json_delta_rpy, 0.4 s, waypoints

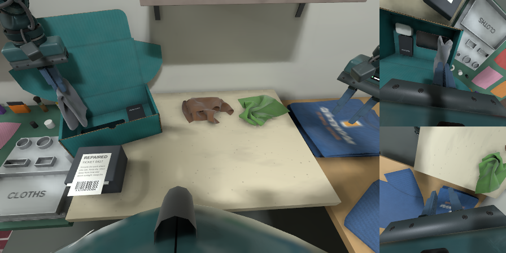R 404 -393 194, 1 1 -100, 83 55 1, 28. L 541 327 198, 0 0 -100, -32 95 0, 3. Base. Head -3 48. Camera 108 -4 499, 67 -4 -74, -5 -100 0

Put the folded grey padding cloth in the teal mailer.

{"right": {"position": {"x": 0.0, "y": -0.2, "z": -0.1}}, "left": {"position": {"x": -1.8, "y": 5.9, "z": -55.4}, "rotation": {"roll": 0.0, "pitch": 0.0, "yaw": 0.1}, "grip": 0.01}}
